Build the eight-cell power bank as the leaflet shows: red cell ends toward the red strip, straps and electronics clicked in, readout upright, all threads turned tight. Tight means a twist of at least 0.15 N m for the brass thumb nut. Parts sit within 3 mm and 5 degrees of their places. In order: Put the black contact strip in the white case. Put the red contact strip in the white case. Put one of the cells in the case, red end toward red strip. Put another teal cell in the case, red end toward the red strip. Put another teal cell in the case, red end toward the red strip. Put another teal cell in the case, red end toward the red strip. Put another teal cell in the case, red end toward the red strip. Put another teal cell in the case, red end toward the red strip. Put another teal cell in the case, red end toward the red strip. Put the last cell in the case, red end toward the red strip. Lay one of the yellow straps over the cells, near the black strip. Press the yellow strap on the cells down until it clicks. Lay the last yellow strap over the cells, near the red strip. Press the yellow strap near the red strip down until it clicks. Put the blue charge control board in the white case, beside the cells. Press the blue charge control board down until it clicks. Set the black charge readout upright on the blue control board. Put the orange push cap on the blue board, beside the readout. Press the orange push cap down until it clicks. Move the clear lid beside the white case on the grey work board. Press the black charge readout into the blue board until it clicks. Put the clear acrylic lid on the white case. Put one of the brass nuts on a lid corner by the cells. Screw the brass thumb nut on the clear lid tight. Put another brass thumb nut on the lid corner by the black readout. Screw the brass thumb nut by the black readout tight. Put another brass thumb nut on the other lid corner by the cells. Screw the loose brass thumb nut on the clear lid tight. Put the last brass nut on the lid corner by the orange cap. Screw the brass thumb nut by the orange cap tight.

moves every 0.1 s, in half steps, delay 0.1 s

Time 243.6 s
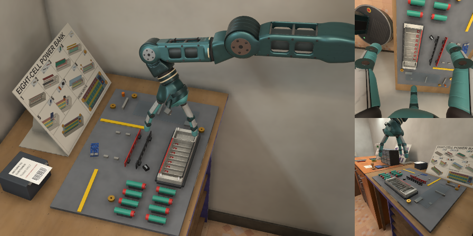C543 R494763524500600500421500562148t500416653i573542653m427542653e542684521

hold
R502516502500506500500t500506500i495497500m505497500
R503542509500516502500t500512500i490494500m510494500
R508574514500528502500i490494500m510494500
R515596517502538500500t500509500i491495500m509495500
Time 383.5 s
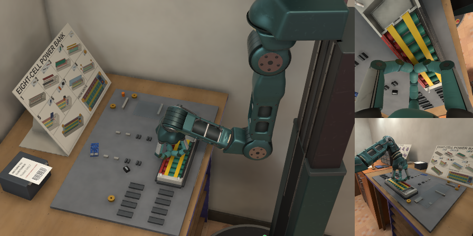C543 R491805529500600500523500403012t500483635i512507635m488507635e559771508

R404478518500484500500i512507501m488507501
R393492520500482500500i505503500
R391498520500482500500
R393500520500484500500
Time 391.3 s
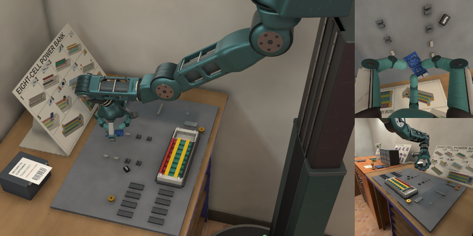C543 R444797546500600500411500454034t500475636i523513636m479512636e491723523

R514498513500574498500
R512498514500574500500
R512500514500572500500
R509500516500572500500
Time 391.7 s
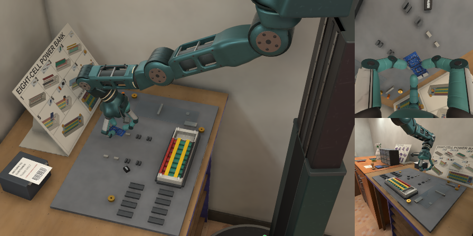C543 R447797549500600500400500506034t500475636i523513636m479512636e487715530

R508498515500572500500
R505500517500574500500
R503500517500574500500
R501498518500572500500
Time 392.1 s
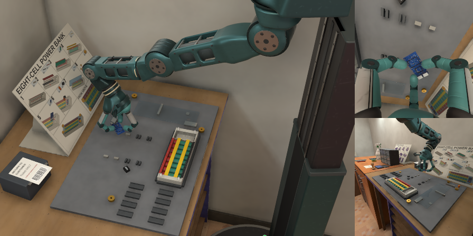C543 R448797552500600500417500556034t500475636i523513636m479512636e488712537

R503500517498572500500
R501500518500572502500
R505502517500574502500
R514502513500574500500
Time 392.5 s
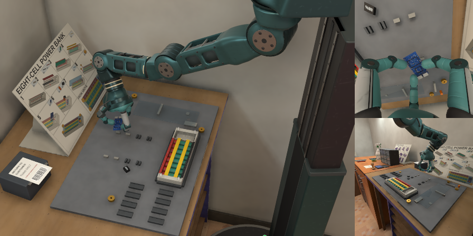C543 R448797556500600500456500590034t500475636i523513636m479512636e495719541

R528500505500572500500
R546500494500568500500
R566500483500564500500
R586500474500558500500
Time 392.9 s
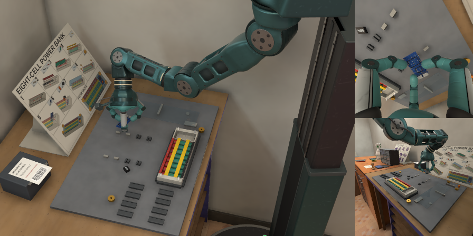C543 R455797556500600500506500600034t500475636i523513636m479512636e509734539

R599500466500554500500
R602502471500558500500
R600506483500566498500
R594512496500570498500
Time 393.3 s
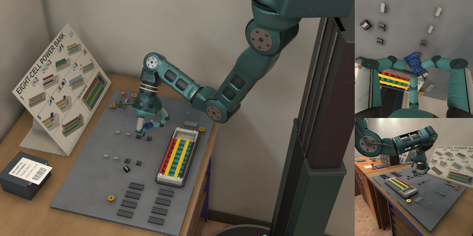C543 R475797550499600500547501588034t500475636i523513636m479512636e532750527

R587514503500572498500
R584516504500572500500
R583514504500570500500
R574512504502562498500
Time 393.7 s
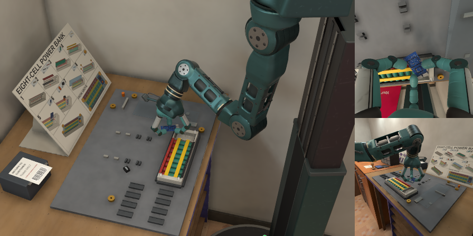C543 R494800550499600499585501553034t500475636i523513636m479512636e551755514

R560512502502552498500
R534518502500530498500
R512522502
R500520502
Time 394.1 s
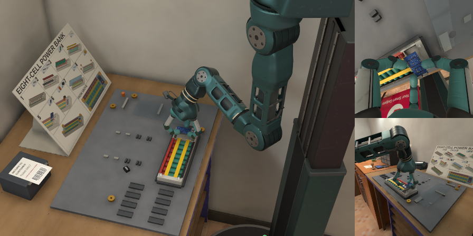C543 R504803551500600499597500525034t500475636i523513636m479512636e561755504

R498514502
R500506500502500500500
hold
hold
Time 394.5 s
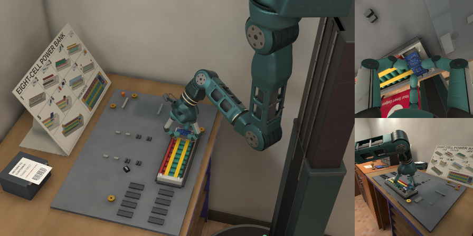C543 R504806551500600500597500525034t500475636i523513636m479512636e561755503

hold
hold
R498512500
R500522498500502500500
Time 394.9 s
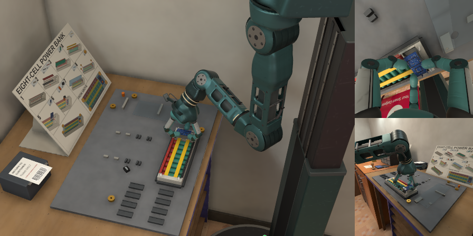C543 R504806551500600500597500525034t500475636i523513636m479512636e561755503

R500518498
hold
hold
R500502500
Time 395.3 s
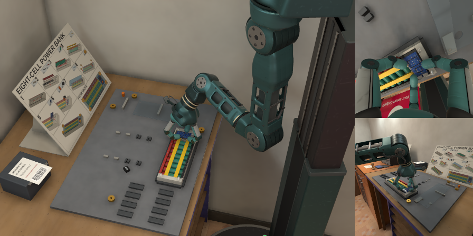C543 R504808551500600500597500524034t500475636i523513636m479512636e561755503

Rt500499500i497498499m501499499
Rt500497501i501500500m498501500
Rt500495500i502501500m496503500
Rt500495501i503502501m495503501
Ri503502501
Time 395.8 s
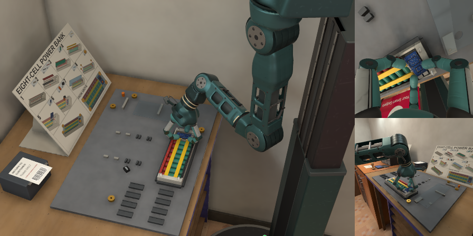C543 R504809551500600500597500524039t500471636i524514636m477514636e561755502

Rt500499501i503502501
Ri503502501
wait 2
R500498500i502501501
R500484500m498501500
R500470502m499500500
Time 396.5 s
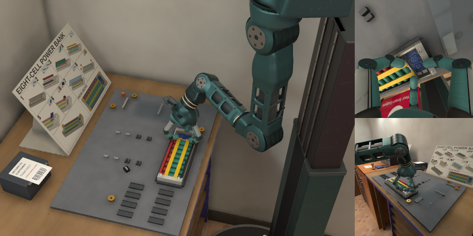C543 R504808551500600500597500524044t500470637i527515636m474515637e561755503

R503466509i499500500
R504472513m501500500
R502482511
hold
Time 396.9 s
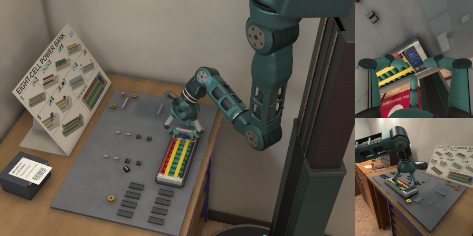C543 R505802552500600500597500524045t500470637i527516637m473515637e560756504

hold
hold
R500500500
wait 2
Rt500498502i501501502m498501502
Rt500487510i511506510m489507510
Rt500469516i528516517m472516517
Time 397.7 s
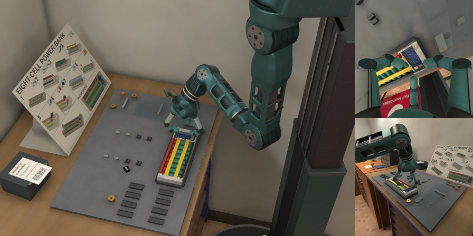C543 R505801553500600500597500524045t500469637i527515637m474515637e560756504

Rt500457514i538522514m462522514
Rt500459506i535520506m465520506
Ri522513499m477513499
Rt500488498m489506498
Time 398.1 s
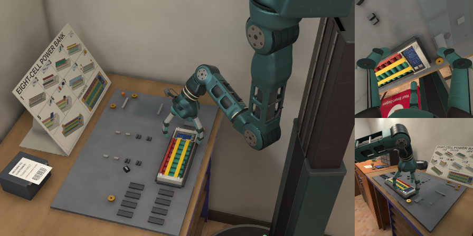C543 R505801553500600500597500524128t500427654i563536654m438536654e560756504

hold
Rm499501500
Rt500505500i498499500m503498500
Rt500507500i495497500m505497500
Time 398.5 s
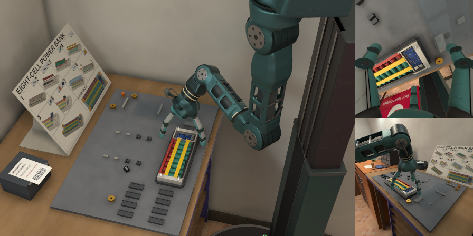C543 R505801553500600500597500524148t500416652i572542652m427542652e560756504

Rt500506500
Rt500503500i496498500m504497500
Rt500502500i496498500m505497500
Rt500502500i496498500
Rt500502500i496498500m504497500
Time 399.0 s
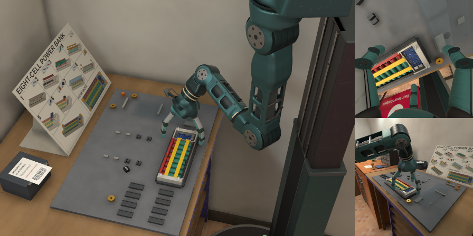C543 R505801553500600500597500524134t500424653i565538653m435537652e560756504

Rt500503500i496498500m504497500
Rt500503500i496498500m504497500
Rt500503500i496498500m505497500
Rt500503500i496498500m505497500
Rt500504500i496498500m505497500
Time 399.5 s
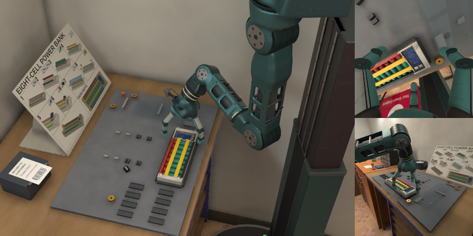C543 R505801553500600500597500524122t500428653i560534653m442534652e560756504

Ri496498500m505497500
Rt500504500i496498500m505497500
Rt500504500i496498500m505497500
Rt500504500i496498500m505497500
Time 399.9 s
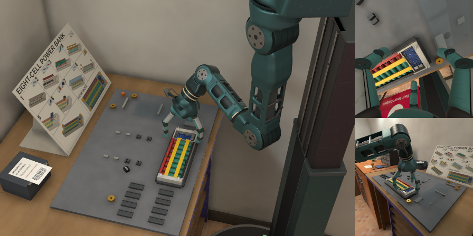C543 R505801553500600500597500524112t500432653i555532653m447530652e560756504

Rt500504500i496498500m505497500
Rt500504500i496498500m505497500
Rt500504500i496498500m505497500
Rt500504500i496498500m505497500
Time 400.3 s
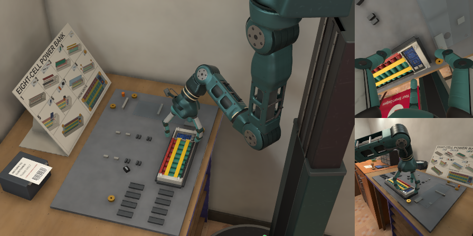C543 R505801553500600500597500524101t500437653i551529652m453527652e560756504

Rt500505500i496497500m504497500
Rt500505500i496497500m504497500
Rt500505500i496497500m504497500
Rt500504500i496497500m504498500
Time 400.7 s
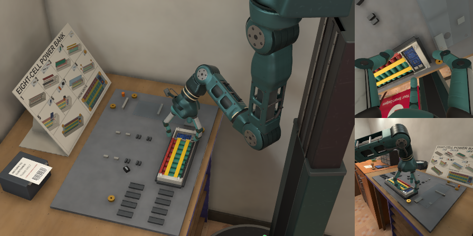C543 R505801553500600500597500524090t500443653i546527652m458524652e560756504

Rt500504500i496497500m504498500
Rt500504500i496497500m504498500
Rt500504500i496498500m504498500
Rt500505500i496498500m504498500
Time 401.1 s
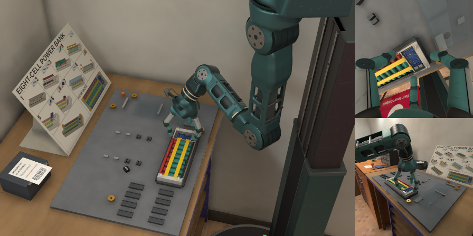C543 R505801553500600500597500524079t500448653i542524652m462522652e560756504

Rt500505500i496498500m504498500
Rt500505500i496497500m504498500
Rt500505500i496497500m504498500
Rt500505500i496497500m504498500
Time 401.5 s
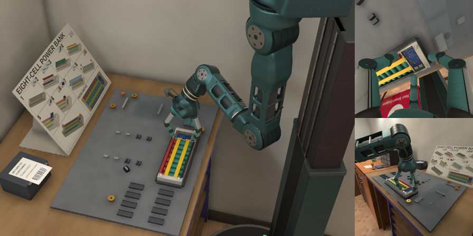C543 R505801553500600500597500524069t500454653i538522653m466519652e560756504

Rt500505500i496497500m504498500
Rt500506500i496497500m504498500
Rt500506500i495497500m504498500
Rt500506500i495497500m504498500
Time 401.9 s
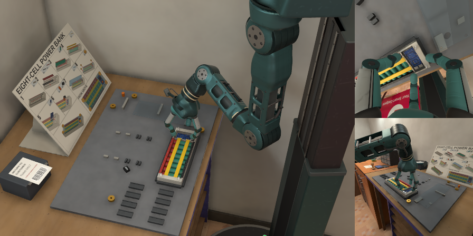C543 R505801553500600500597500524058t500460653i533519653m471517652e560756504

Rt500506500i496497500m504498500
Rt500506500i496497500m504498500
Rt500506500i496497500m504498500
Rt500506500i496497500m504498500
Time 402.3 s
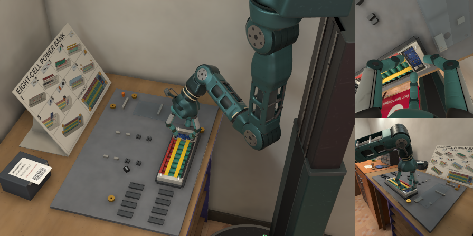C543 R505801553500600500597500524046t500467653i528516653m475514652e560756504

Rt500506500i496497500m504498500
Rt500506500i496497500m504498500
Rt500506500i496497500m504498500
Rt500506500i495497500m504498500
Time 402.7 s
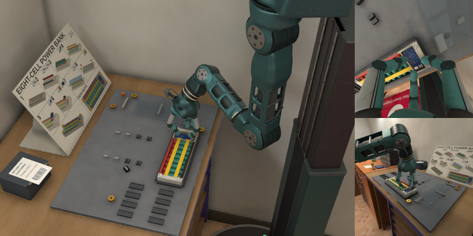C543 R505801553500600500597500524034t500475653i523513653m479512652e560756504

Rt500506500i495497500m504498500
Rt500506500i495497500m504498500
Rt500506500i495497500m504498500
Rt500506500i495497500m504498500
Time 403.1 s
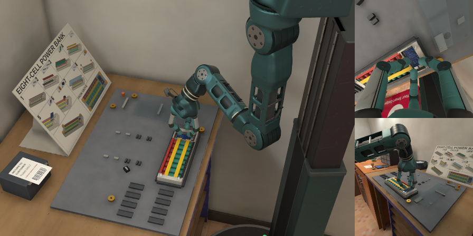C543 R505801553500600500597500524021t500482653i517510653m484509652e560756504

Rt500506500i495497500m504498500
Rt500506500i495497500m504497500
Rt500506500i495497500m504497500
Rt500506500i495497500m505497500
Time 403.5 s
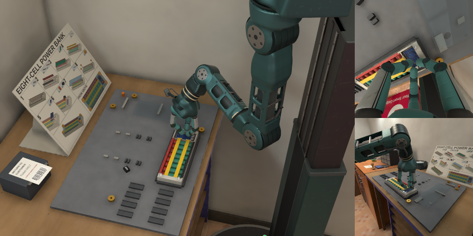C543 R505801553500600500597500524009t500489653i512507653m488507653e560756504

Rt500506500i495497500m505497500
Ri495497500m505497500
Ri495497499m505497499
R500502500t500505497i494496497m506497497
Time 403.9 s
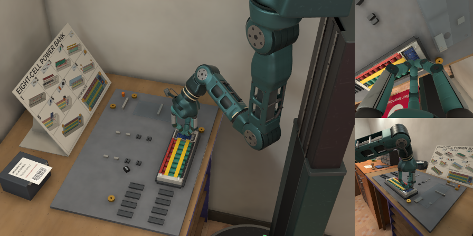C543 R505801553500600500597500524000t500493654i508505654m492505654e560756504

R500516500t500505497m505497497
R500530502
R500532500t500506497i494496496m506497497
R500526500
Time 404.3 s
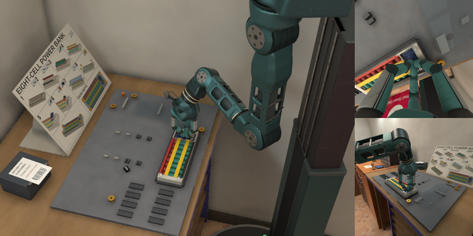C543 R505805553500600500597500524000t500493654i507504653m493504653e560756504

R502524500
R502530502t500505497
R502532502t500514493i487492492m514492492
R500530502496500497500t500522487i479488484m522487484
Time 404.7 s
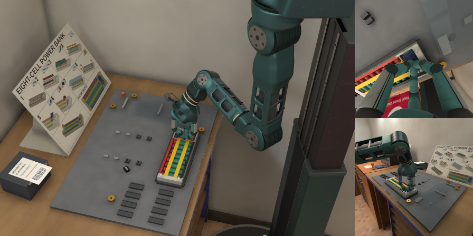C543 R505807553499600501597501524000t500493653i505503652m493504652e560755504

Rt500526484i474485479m527484479
hold
R502526502t500525485i475485480m526485480
R500504502498498498500t500517489i482490486m519489486
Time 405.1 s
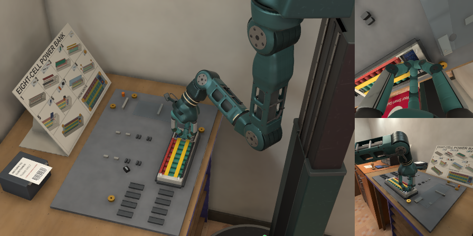C543 R505807553499600501597501524000t500494653i505503651m494504652e560755504

R494480499498492498500t500499496i499500496m502499496
R467462488498466498500t500485499i513507500m488507500
R437456475500438500500t500483500i514508501m486508501
R415470465500416500500
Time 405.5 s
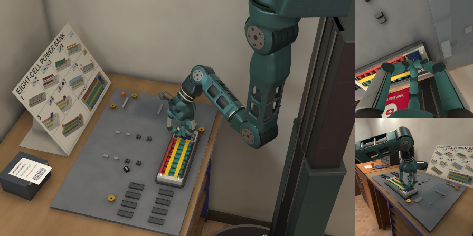C543 R500802551500600500592500540008t500487651i510506650m490506650e559756506

R405488464498408500500
R400498467498408500500
R395500474498410500500
R392500494498424502500
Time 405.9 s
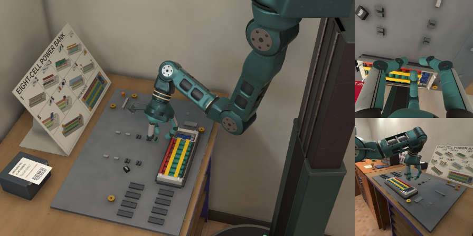C543 R481799544501600500549499587030t500476653i520511652m480512652e543754519

R388498514498438502500
R395498521500446502500
R404500518500446500500
R420502507500440500500
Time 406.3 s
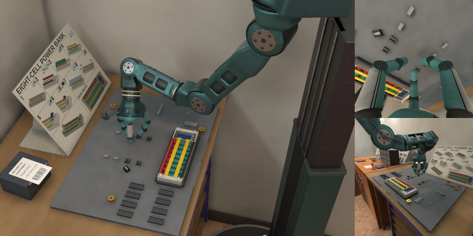C543 R458799546500600500505500600030t500476653i520511652m480512652e519744530

R438500494500430502500
R458500483500422502500
R476500474500414500500
R490500466500408500500
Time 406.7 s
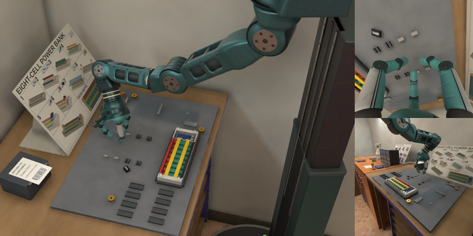C543 R446799545500600500455500589030t500476653i520511652m480512652e498727535

R496500463500404500500
R496500463500406500500
R494500463500406500500
R492500462500406500500
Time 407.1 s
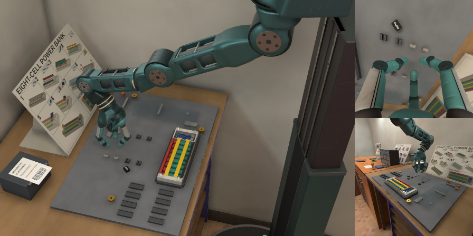C543 R444799537500600500409500541030t500476653i520511652m480512652e487715529

R492500464500404500500
R490500464500404500500
R490502464500404500500
R492500462500406500500
